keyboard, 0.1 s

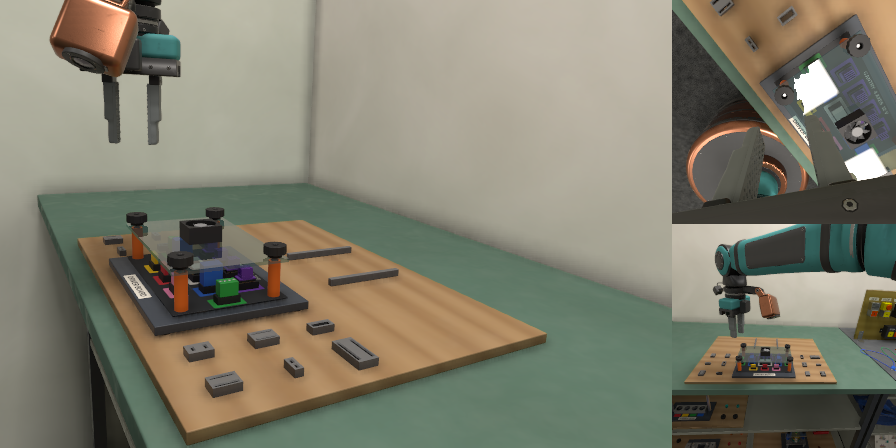R -252 65 707, 0 100 0, 99 0 17, 35. Camera 256, 1 23 97, 100 -5 0

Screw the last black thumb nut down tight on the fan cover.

esc
